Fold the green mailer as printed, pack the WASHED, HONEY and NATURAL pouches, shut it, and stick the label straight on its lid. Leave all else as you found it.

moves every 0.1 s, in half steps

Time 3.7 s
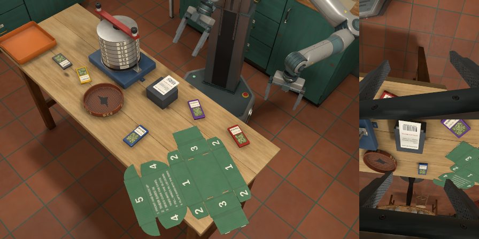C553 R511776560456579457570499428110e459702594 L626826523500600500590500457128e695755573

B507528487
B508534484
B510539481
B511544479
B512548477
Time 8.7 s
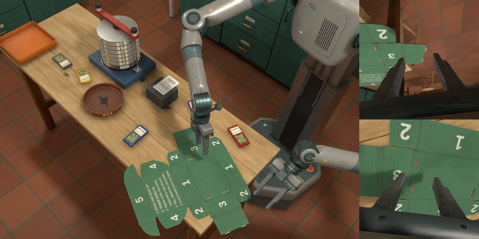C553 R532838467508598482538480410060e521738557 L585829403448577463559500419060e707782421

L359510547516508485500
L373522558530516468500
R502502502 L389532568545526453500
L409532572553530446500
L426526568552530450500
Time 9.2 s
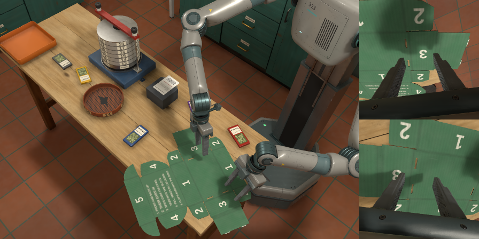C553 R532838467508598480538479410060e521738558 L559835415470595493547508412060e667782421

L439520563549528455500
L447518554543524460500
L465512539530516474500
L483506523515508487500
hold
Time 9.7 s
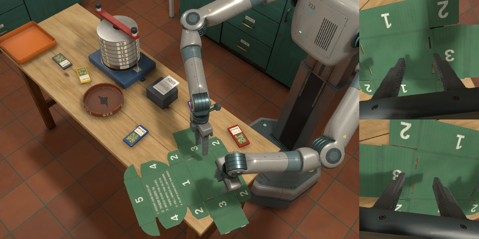C553 R532838467508598480538479410060e521738558 L550838424492598519538521410060e639773426

hold
hold
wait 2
R500500500
hold
hold
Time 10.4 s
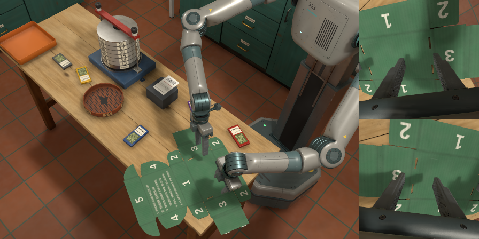C553 R532838467508598480538479410060e521738558 L550838424492598519538521410060e639773426

hold
R497522495500500500470 L497522495500500500470
R492544490500500500460 L494544489500500500460
R491562486500500500460e523536470 L491560484500500500460
R489562483500500500479 L489562483500500500476
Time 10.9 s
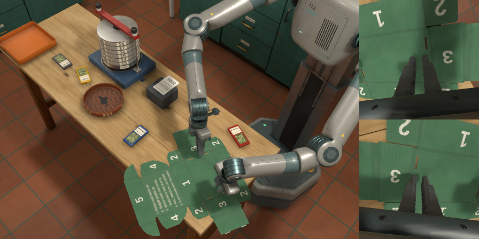C553 R531845465509598481538479410000e523742556 L549845422492598520538521410000e637774427

R492554488 L492554490
R497544495 L497542495
R500526500500500502500 L500526500
hold
hold
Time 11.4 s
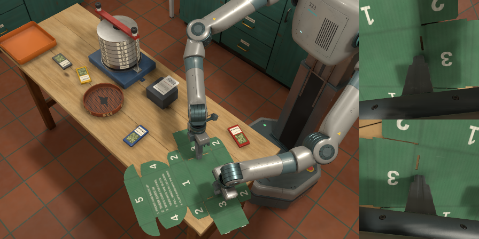C553 R530851463508598481538479410000e526747552 L548851421492598519537521410000e634774430

hold
R498510508500498500500 L502508509500496500500
R492510517500494500500 L502508519500494500500
R485510532500488500500 L502508539500488500500
R476510546502484500500 L502510558500484498500
R469510559502480500500 L502510574500478498500
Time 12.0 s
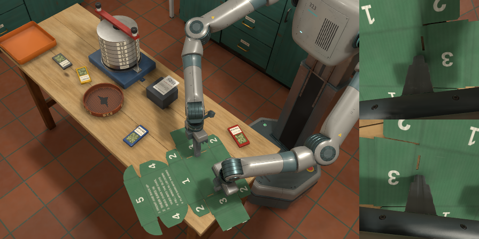C553 R528851466509598481543478412000e525746555 L548851425491598518543520412000e636777431

R466512562502476500500 L503510582502476500500
R466512562502476500500 L503510582502476500500
R469512559502478500500e486496536 L502510576502478500500
R475512548502482502500 L501510562502484500500
R482512537502488502500 L502510546502488500500
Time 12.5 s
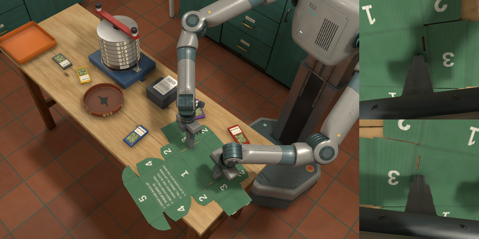C553 R521851478512598482557478421000e521745564 L547851441488598515557520420000e640784436

R489512524 L502510527
R495506515 L503504515
R498482510 L502480509
R503456515504500501530 L508454508502500498520
R524438548509500506500 L538442506497500495500e524492473
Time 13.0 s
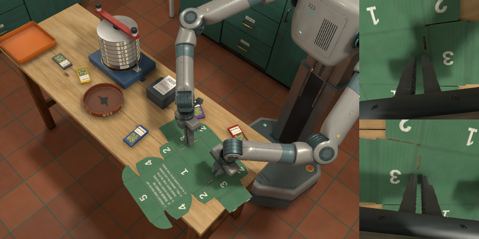C553 R520848480512598483558479421009e520743567 L547848443488598516559520422013e641785436

R553434587514502509540 L572448507491502494527e546498467
R574440621518502512530 L599460507488502491500
R576446623518504512500e475438560 L605464508488502491520
R554464592514502509500e485460540 L605466506488502489500
L599468507488502489500
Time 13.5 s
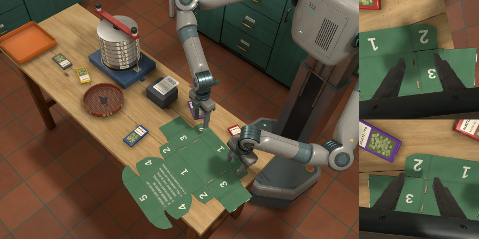C553 R533835502503600494558493419060e513730580 L568837445494600507559509420060e654785430

L571478505
L538490502497502495500
hold
hold
hold
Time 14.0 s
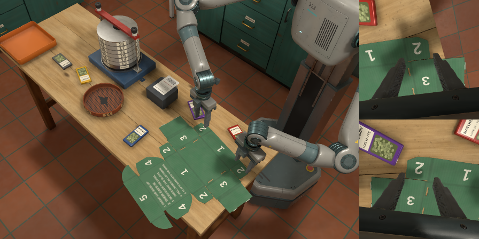C553 R533835503503600495558494419060e513730580 L575835445496600505558506419060e659786427

hold
hold
L502502502
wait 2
R502528502498500500505 L501528504500498500505
R501556504498500500510 L500556508502498500510
R501578506497498497500 L499578512503498503500
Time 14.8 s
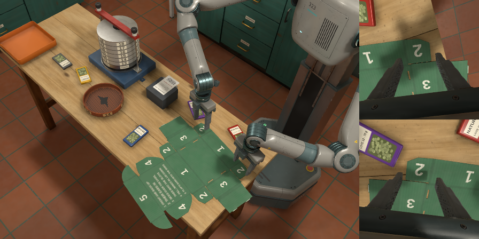C553 R533839503504600495558493419070e514733580 L575839446497600505559506419070e659787429

R499578506497498497500 L497578512
R500564502e511538496 L498564508
R502546498e508524490 L499546506
R508526492 L495526511
R514512485 L490512516
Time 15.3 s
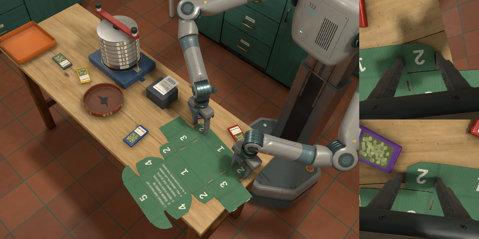C553 R533851503504600494559492419071e516740579 L574851447496600506559507420071e661790432

R514508485 L490506516502500500500
R513506486498500500500 L491504514502500500500
R510496490505500505500 L494494511493500494500
R511482488514500511500 L493482513484500488500
R514466483517500514500 L490466516480502488500
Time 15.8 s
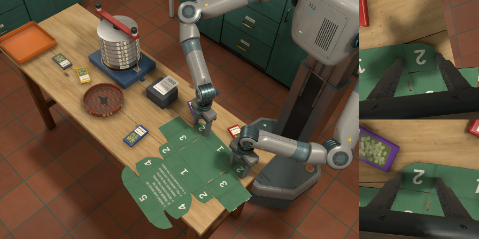C553 R533851502500600500559500419071e517740574 L573851448500600500560500420071e656790434

R517456479516500512500 L487458522484502490500
R518468481 L489468520491502494500
R513484486 L490484516498500500500
R505510497491498494500 L499510506507500506500
R499528506484498488500 L505528497516500512500
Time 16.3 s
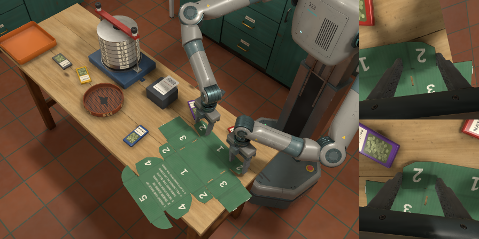C553 R534846501495600507559509419071e518736566 L572846449505600492559491420071e650788435

R496538509477498483500e492522566 L510538492525502518500
R496536509474500480500 L510538492528502520500
R502522502479500485500 L504522501521500515500
R507506495488500491500 L496506507512500509500
R510486490493500496500 L494486511507500506500
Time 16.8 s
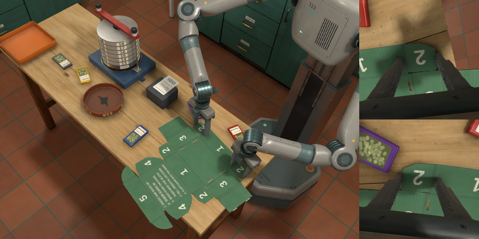C553 R533851502505600494559492420071e516740578 L573851448496600506559508420071e660791433

R513470486491500494490 L491470514507500506490
R517450479488500491500 L487452522510500508500
R525438469484500488477 L478440536516502512486
R537442451480498488500 L467444550519502514500
R546458440479498485483e498494500 L457460564521502517483
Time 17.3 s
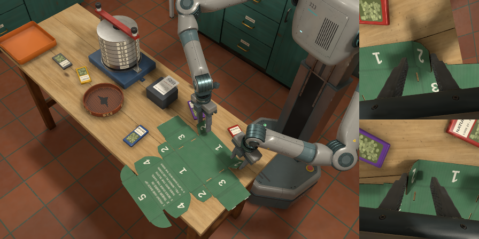C553 R537840497510598485558482421035e515736582 L570841453490598514558518420035e659790432

R541478445481500486500 L459476555521500515500
R543492444479500485500 L461494559521500515500
R544518446481500486500 L463518557519500514500
R539536453482500488500 L466538552516500512500
R531552462 L473552539510500508500
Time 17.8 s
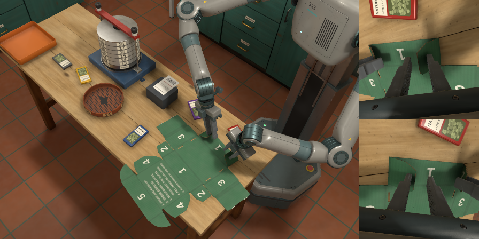C553 R546842486520594472555466424033e516741580 L561842465480594528555534424033e658793438

R522558472495500497497 L481558529
R514544485498500500497 L490544516
R508516493 L496518509
R505474495505500505500e494476482 L499472506495500497497
R505438497510500508500e485448474 L499434504490500492500
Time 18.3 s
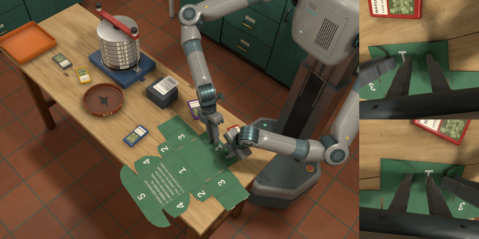C553 R548845483520594473556466424030e519746577 L559846468480594528555534424030e657795441

R492408510516500512500e477422483 L509406488484500488500
R476404536516500512500 L526402467482500488500
R458428562518500512500 L545428442482500488500
R441460575518500512510 L550458421484500488510
R410490546516500510500 L516488399486500489500
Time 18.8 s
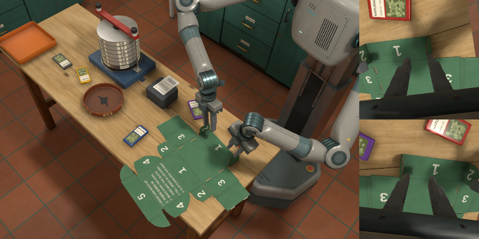C553 R540830492511598485558481421040e514731578 L566830457488598515558519421040e653789434

R384508507514500509510e499484484 L470506385486500489514
R365522471512500509500e509500451 L430522380488500491500
R363532454510500508510e516510428 L412532385490500492510
R367542444509500506500e526528418 L407542392491500494500
R376548440507500506510e536538401 L407548402493500496511
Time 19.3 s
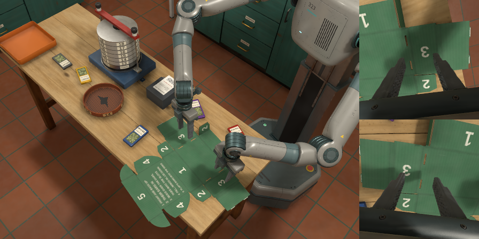C553 R514834486507599492559490420060e516732569 L552834435495600509559510420060e640778430

R391548446505500505500 L414548414492500498500
R407546449503500507500 L424544426
R420540456503500507500 L434538438494500501500
R447528470 L454526459
hold
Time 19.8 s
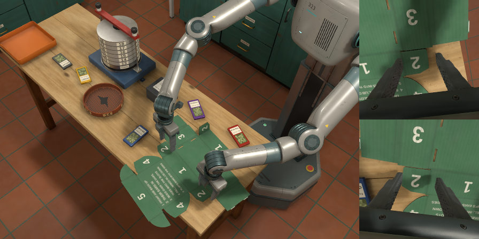C553 R494843476505600495559494419070e526741549 L536843419497600506559506419071e620766435

R495506497
hold
R502502500
hold
L502502500
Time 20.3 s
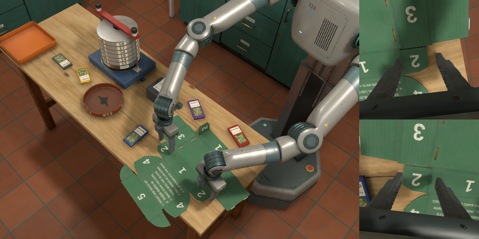C553 R493844475503600495559494419070e527742548 L535844418496600505559506419071e620766436

R502502500 L502504502
R495518505498500500500 L494518509502500500500
R488536508495500497500 L486538515503498503500
R488546508 L484544515503498503500
R495542505 L489540512
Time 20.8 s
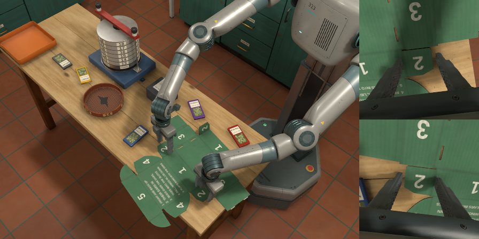C553 R491850476505600493559491420070e529746546 L533850420496600507559508420071e617766439

R505526495 L491524512
R513512486 L490512516
R514508485 L490506516
R513506486 L493506515
R511496488505498503500 L493496513495500495500
